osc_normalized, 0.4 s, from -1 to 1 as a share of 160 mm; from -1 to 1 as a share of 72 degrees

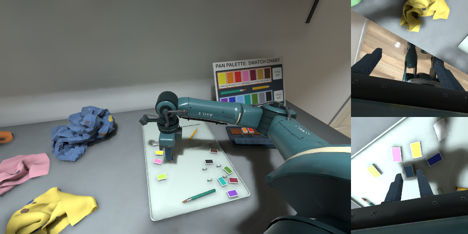R 439 -210 44, 0 0 -100, 83 -56 0, 30. L 283 210 283, 0 0 -100, 0 -100 0, 110. Base. Head -30 36. Camera 105 -44 478, 70 -40 -59, -50 -87 0

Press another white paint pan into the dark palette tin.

[0.000, 0.002, -0.135, 0.000, 0.000, -0.007, 0.46, 0.000, 0.000, 0.000, 0.000, 0.000, 0.000, -1.00, 0.000, 0.000, 0.000, 0.000, 0.000]
